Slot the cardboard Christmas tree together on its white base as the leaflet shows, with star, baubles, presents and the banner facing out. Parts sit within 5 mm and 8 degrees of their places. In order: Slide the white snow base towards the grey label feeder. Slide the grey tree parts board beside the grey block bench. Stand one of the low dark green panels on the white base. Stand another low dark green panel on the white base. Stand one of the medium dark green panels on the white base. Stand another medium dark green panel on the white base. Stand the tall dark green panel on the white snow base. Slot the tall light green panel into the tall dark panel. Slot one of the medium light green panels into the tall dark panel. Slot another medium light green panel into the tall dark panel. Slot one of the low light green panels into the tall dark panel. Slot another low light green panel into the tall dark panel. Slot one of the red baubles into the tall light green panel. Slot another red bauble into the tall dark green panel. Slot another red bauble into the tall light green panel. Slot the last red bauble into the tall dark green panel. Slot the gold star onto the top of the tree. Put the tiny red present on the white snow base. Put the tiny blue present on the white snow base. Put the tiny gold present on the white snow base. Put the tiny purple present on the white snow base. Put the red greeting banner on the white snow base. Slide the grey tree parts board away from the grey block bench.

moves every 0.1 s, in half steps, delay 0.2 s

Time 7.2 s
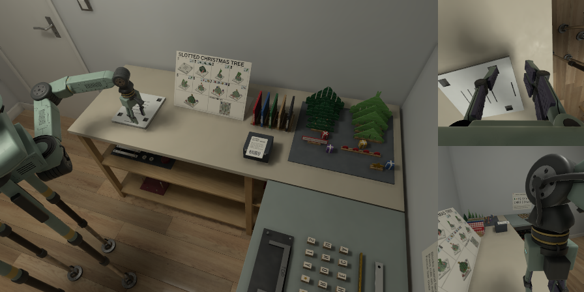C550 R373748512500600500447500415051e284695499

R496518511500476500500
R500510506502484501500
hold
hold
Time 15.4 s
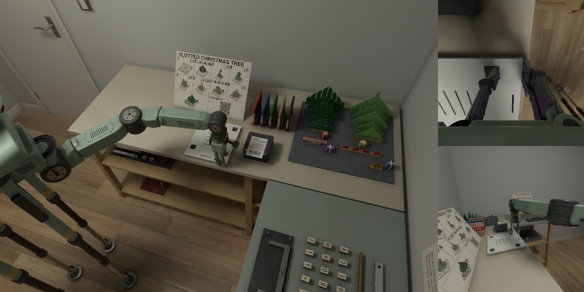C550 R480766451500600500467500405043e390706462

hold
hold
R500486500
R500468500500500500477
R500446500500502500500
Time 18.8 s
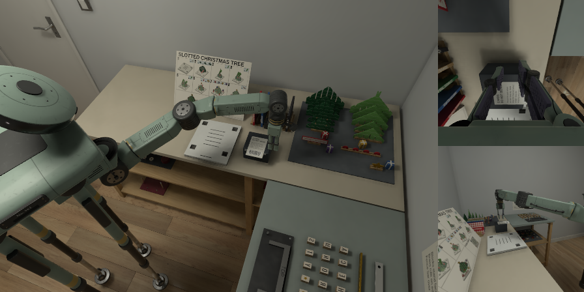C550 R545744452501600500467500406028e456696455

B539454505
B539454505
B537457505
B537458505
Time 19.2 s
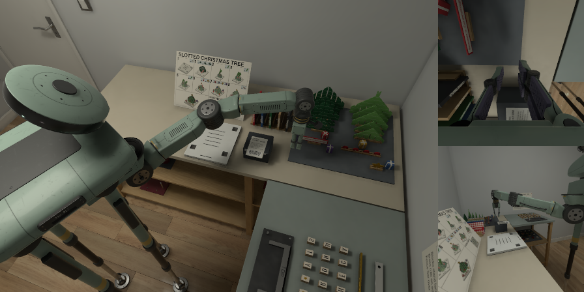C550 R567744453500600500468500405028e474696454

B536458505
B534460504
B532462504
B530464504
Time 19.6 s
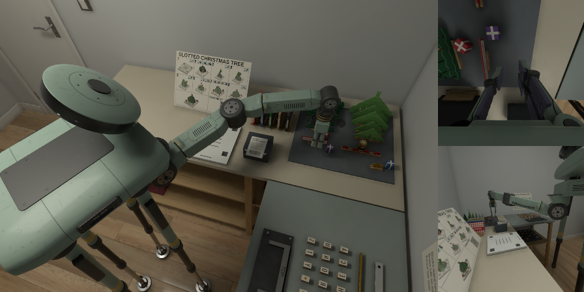C550 R589744454500600500469500405028e497696454

B529467504
B526470503
B523473503
B520476503
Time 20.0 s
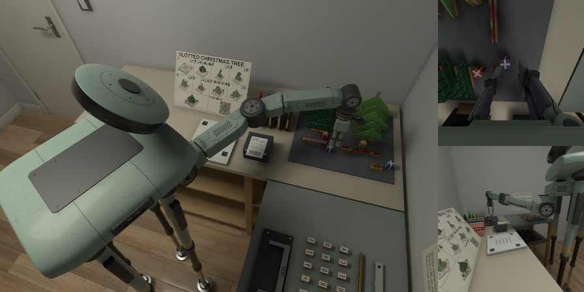C550 R610744454500600500471500404028e520696453

B518479502
B515483501
B512486501
B509490501
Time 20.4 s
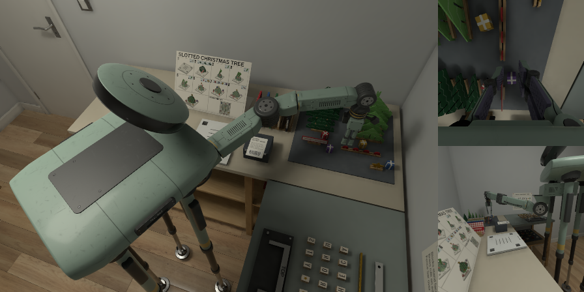C550 R620744455500600500471500404028e529696453

B505493501
hold
hold
hold
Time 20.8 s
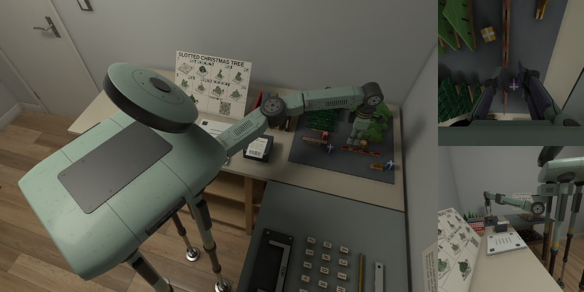C550 R625744455500600500471500404028e535696453

hold
hold
hold
R501504504500502500500
R501512511500504500500
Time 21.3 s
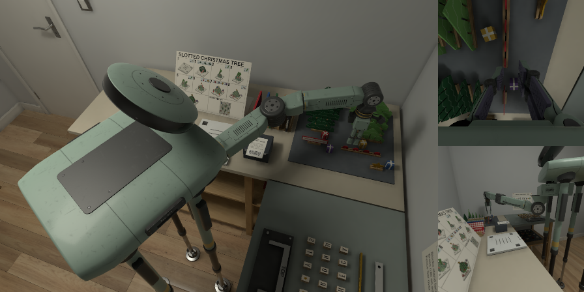C550 R625744455501600500471500404028e535696453

R499528516500504500500
R497540520500504500500
R499540516500504500500
R501528511
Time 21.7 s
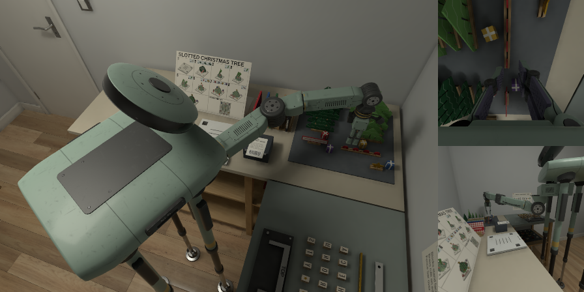C550 R625748457500600500469500405028e535699455

R501514504502502501500
hold
hold
R500500500
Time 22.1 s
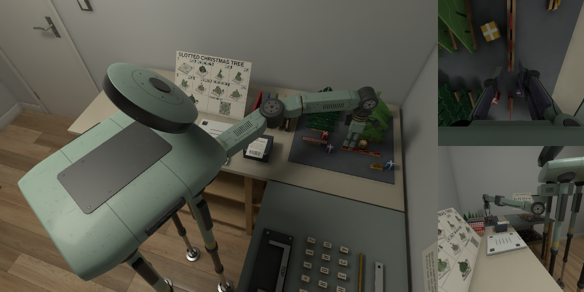C550 R625753459500600500467500406028e535701455

R500502500
R500508500
R500518500497500501500
R500532500
R500542500
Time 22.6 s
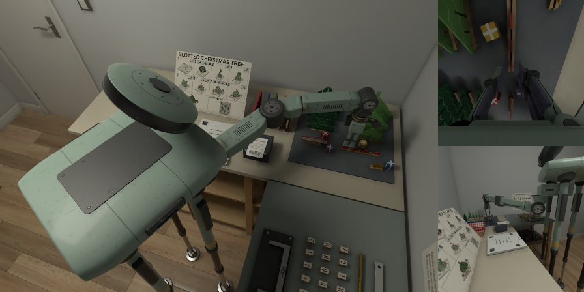C550 R625754459500600501467501406028e535701455

R498544499
R498540499
R500528500
R500516500
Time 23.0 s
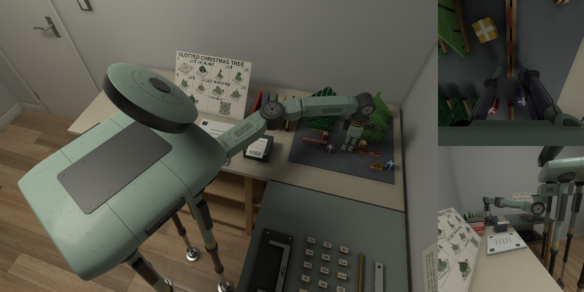C550 R625762459499600499467499406028e535705456

R500506500
R500502500
hold
hold
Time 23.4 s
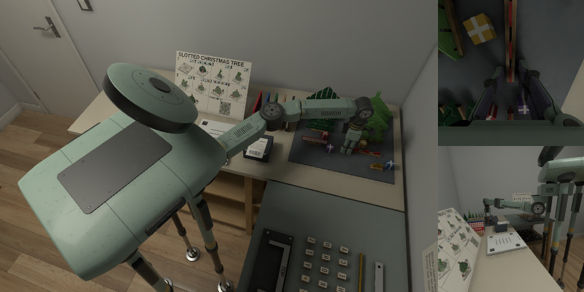C550 R625766459500600499467499406028e535707457

R500500500500500500480
hold
hold
hold
hold
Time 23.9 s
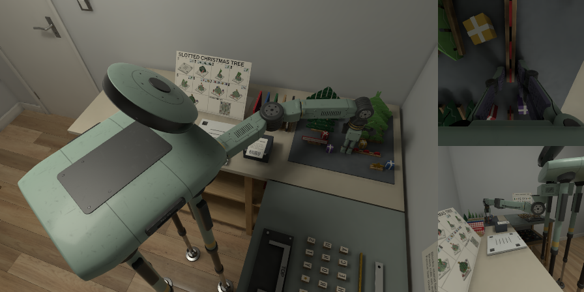C550 R625766459500600499467499406021e535707457

hold
hold
hold
hold
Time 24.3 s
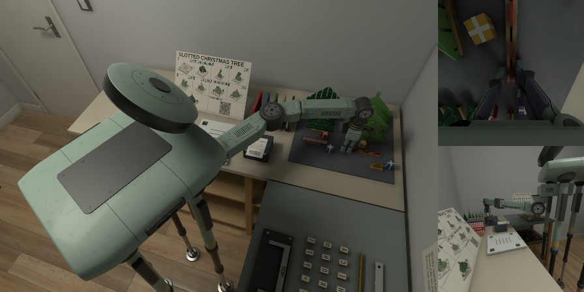C550 R625766459500600499467499406015e535707457

hold
R500496500
R501494498
R498494493
R495492484
R492492474
R488492466
R484494459
R482494452
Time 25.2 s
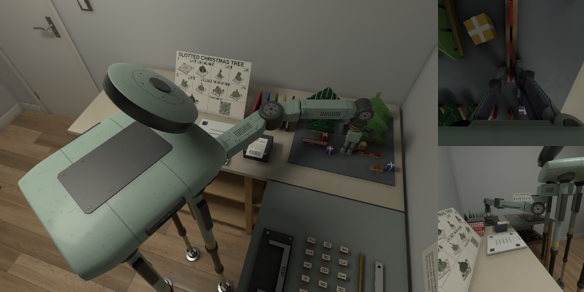C550 R624766456500600499467499406015e534706458

R480494445
R479494442
R476494439
R476494439
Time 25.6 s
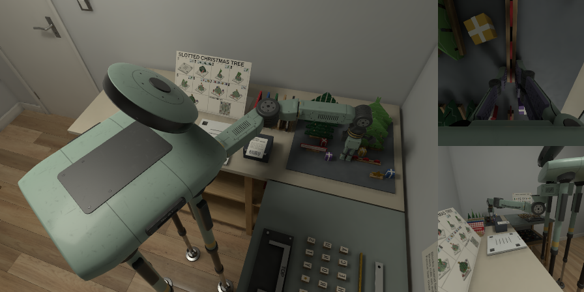C550 R620766445500600500467500405015e531704462

R476494439
R476496439
R475496441
R475496443
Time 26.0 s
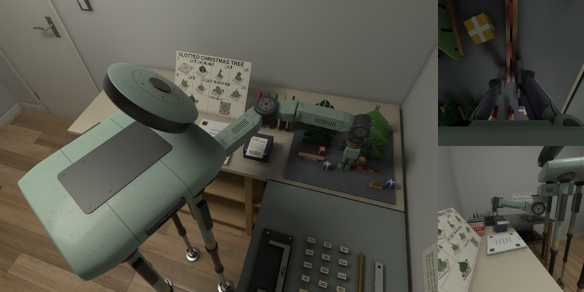C550 R615766432500600500468500405015e529703463

R473496441
R473496441
R473494442
R471494442
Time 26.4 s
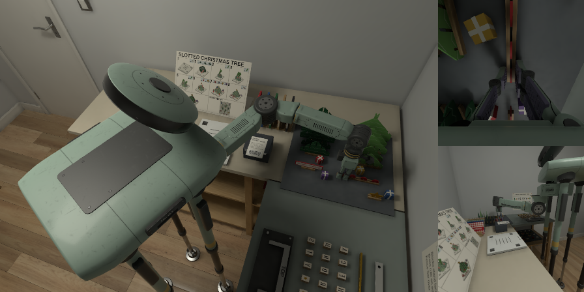C550 R610766422500600500467500405015e529702462

R470494444
R468496443
R467496447
R465496446
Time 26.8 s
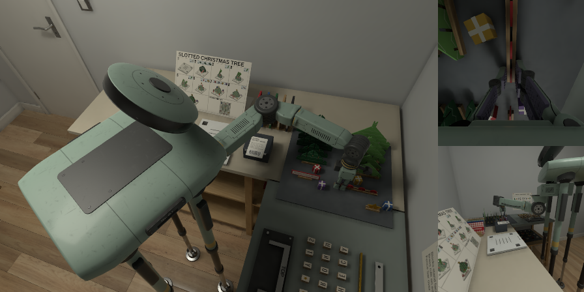C550 R604766409500600500467500405015e530701461

R463494447
R462494449
R460496455
R460496461
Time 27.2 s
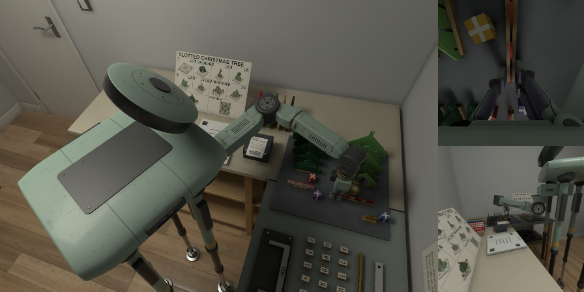C550 R597766398500600500467500405015e531699460

R463494471
R467494478
R473498487
R481496494
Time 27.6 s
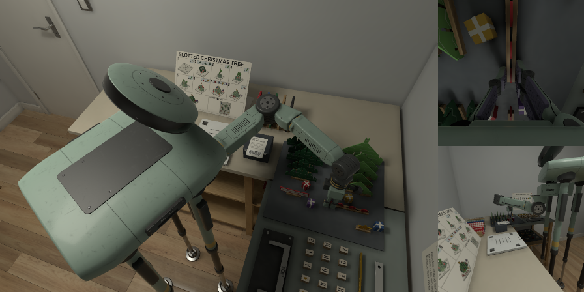C550 R589766390500600499467500406015e531698459

R489498496
R496502499500498500512
hold
hold
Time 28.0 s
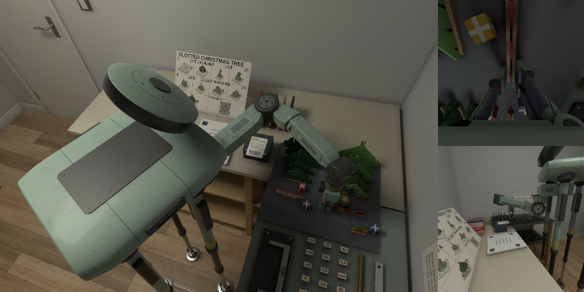C550 R585766388500600499466499406015e530697460

hold
hold
hold
hold
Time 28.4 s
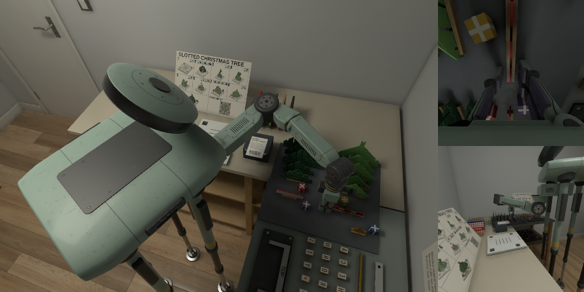C550 R584766388500600499467500406027e530697460

hold
R500484500
R499468502500500500486
R499452504
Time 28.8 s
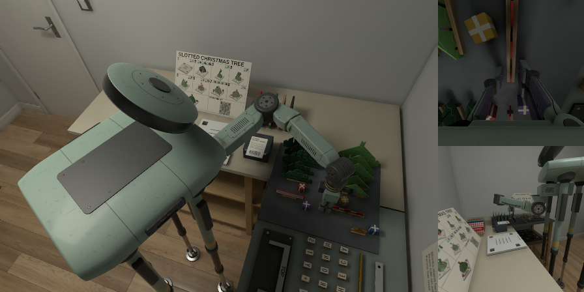C550 R584766388500600499467500405027e530697460

R495442509
R481436525
R466438544
R454444561500502500500
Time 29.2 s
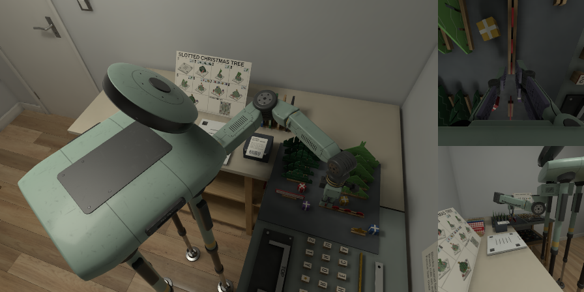C550 R583755389500600499467500405013e527691462

R447452571
R443460576e427492556
R441468575501500503500
R444476572
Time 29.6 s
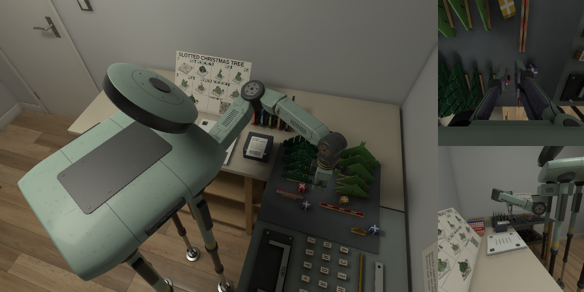C550 R574744402501600499467500406013e512687473

R454484561
R466492546
R478498528
R489502513
